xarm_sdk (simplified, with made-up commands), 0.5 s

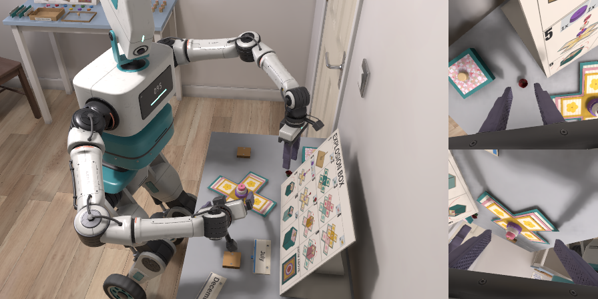R 453 -137 62, -17 82 -55, -87 -38 -30, 128. L 577 108 70, 0 0 -100, -18 -98 0, 45. Base. Camera 792 -973 1046, -30 70 -65, 92 39 -1
right.set_servo_cartesian([453.2, -136.5, 62.2, -151.1, 51.3, -42.9])
right.set_gripper_position(850)
left.set_servo_cartesian([577.4, 107.8, 70.0, 179.9, 0.0, -10.3])
left.set_gripper_position(297)
base.move(0.0, 0.0, 0.0)

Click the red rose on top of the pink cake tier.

right.set_servo_cartesian([459.0, -134.0, 91.9, -152.0, 73.3, -43.7])
base.move(-0.2, 0.0, 0.0)
